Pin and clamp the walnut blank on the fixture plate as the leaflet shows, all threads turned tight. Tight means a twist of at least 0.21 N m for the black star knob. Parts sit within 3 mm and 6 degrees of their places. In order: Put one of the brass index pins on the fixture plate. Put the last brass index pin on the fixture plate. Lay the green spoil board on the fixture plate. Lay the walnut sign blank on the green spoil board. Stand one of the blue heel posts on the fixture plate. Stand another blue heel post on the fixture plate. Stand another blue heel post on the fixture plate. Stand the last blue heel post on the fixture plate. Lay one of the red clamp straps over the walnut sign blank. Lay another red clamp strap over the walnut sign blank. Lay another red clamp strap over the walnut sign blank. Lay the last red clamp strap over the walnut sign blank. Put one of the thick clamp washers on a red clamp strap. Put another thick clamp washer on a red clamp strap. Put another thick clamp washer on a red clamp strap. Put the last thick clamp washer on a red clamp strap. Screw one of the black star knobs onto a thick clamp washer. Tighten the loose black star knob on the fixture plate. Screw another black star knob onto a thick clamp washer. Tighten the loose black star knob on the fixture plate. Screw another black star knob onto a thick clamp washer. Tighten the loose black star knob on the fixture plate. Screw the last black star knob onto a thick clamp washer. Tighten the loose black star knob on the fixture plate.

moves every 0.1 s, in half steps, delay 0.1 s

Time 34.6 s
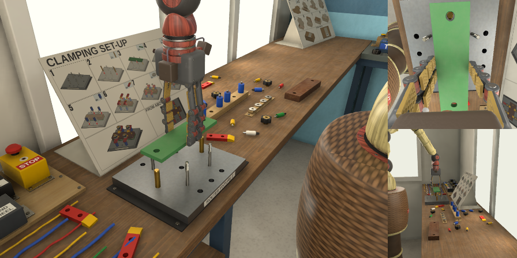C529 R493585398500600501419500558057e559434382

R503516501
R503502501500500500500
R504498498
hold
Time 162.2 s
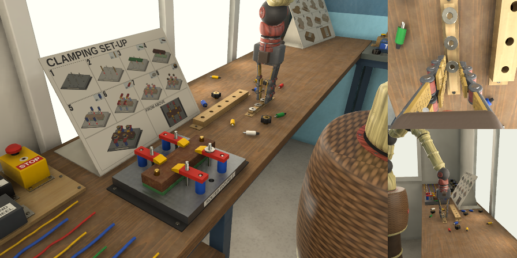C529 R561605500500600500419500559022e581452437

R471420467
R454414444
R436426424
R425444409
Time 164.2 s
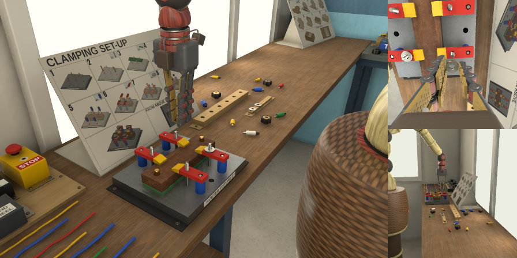C529 R490585415501600500419501559022e556438389

R500504500499500503500
hold
hold
hold
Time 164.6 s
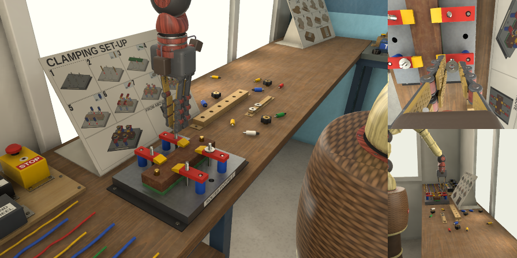C529 R489586415500600500419500559022e555438389

hold
hold
R505496502
hold
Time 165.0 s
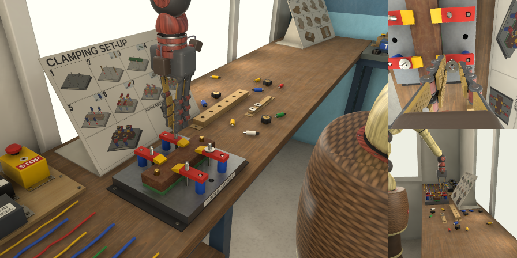C529 R489586415500600500419500559022e555438390

hold
R503498501
hold
R503500501
R502502499
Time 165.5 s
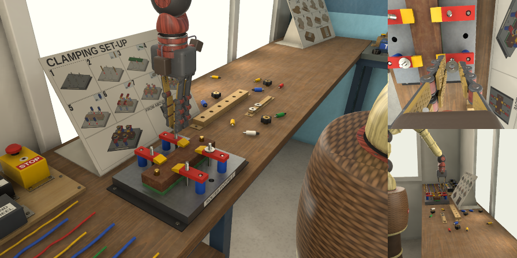C529 R489586415500600500419500559022e555438390

R501506497501500497500
R501508497
R502508499
R504508500
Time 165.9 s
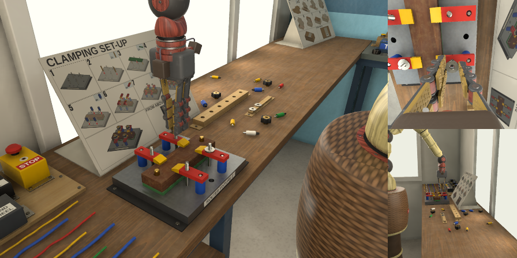C529 R489588415502600500419501559022e553440390

R504508500
R504510500
R503510501
R503508501
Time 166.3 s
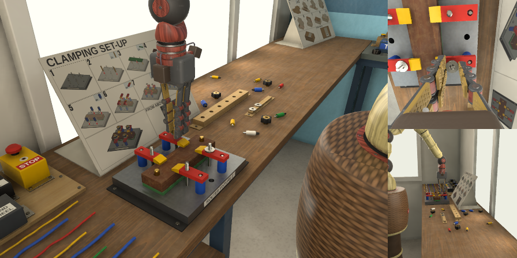C529 R489591415501600500419501559022e552441390

R502508499
R502508499
R504508500
R504506500
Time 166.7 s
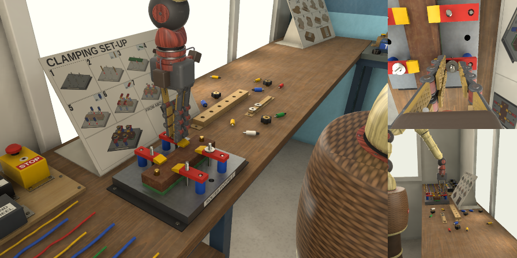C529 R489593415502600500419501559022e550442391

R503496501
hold
hold
hold
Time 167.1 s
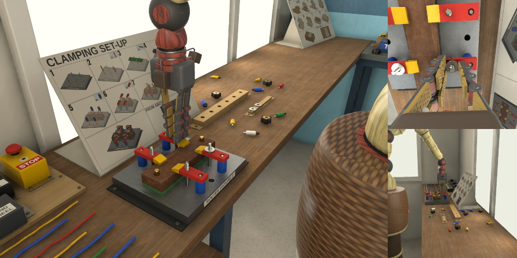C529 R489594415501600500419501559022e550442391

hold
hold
R504498498500500500512
hold
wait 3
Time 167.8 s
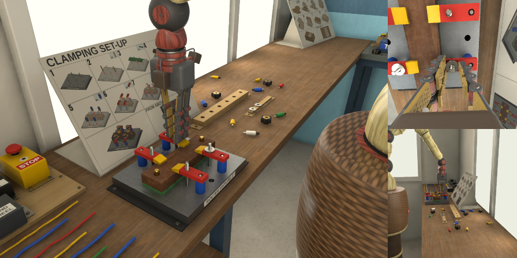C529 R489594415502600501419501559024e550442391

R503498501
hold
hold
R503492501
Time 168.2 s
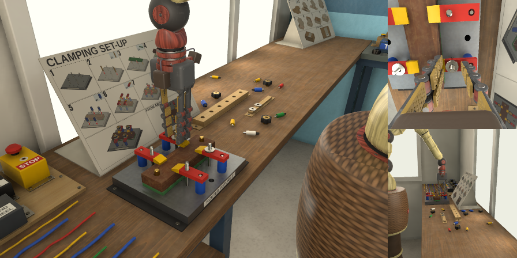C529 R489593415501600500419501559034e550442391

R503482501
R503466501
R508452503500500500504
R523452520
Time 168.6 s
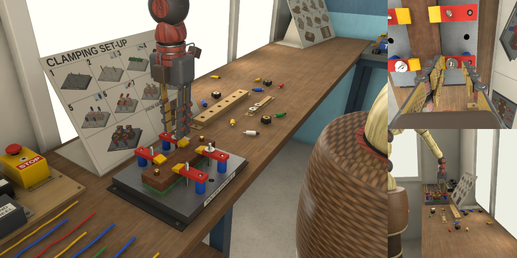C529 R489589415501600500419501559034e552440390

R542460542
R562478568
R577490586
R586498595500500500500
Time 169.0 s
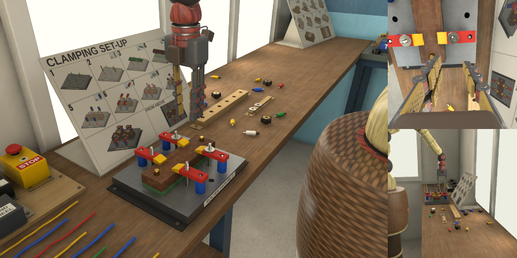C529 R501583428501600500419501559038e562436394

R589498598
R592498599
R592496599
R592498599502500499500
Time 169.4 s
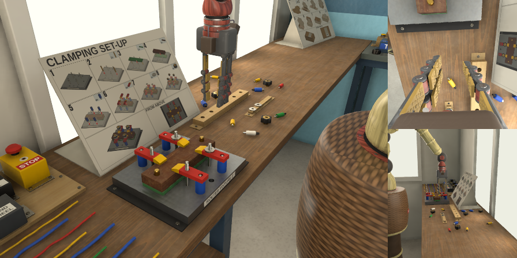C529 R519583449500600499419501559038e570435401

R592502599
R591508601
R590518599
R584534591
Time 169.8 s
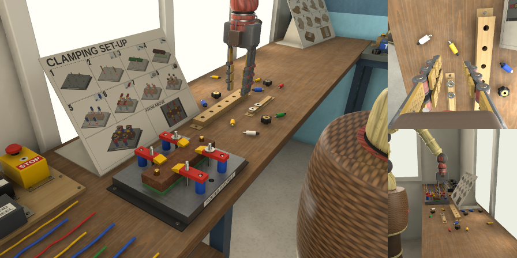C529 R535584468500600499419500559038e575436409

R574548578
R551558553
R529556530
R511540510
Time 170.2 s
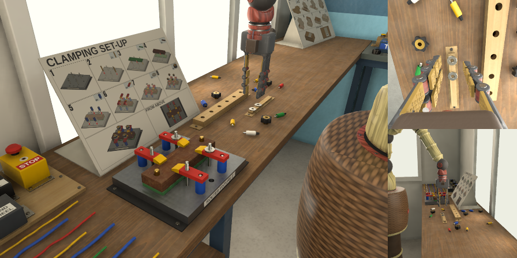C529 R548595483500600499419501559038e577443422

R503520501
R498504496
hold
hold
